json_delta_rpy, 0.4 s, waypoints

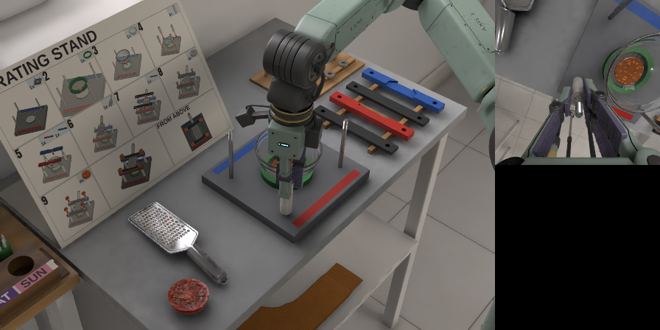R 445 304 95, 0 0 -100, 67 -74 1, 17. Base. Camera -204 772 882, 63 -38 -68, -51 -86 0

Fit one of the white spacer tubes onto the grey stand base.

{"arm": {"position": {"x": -0.1, "y": 0.1, "z": -5.2}, "grip": 0.00}, "base": {"forward": -0.2, "left": 0.2, "turn_left": 0.0}}
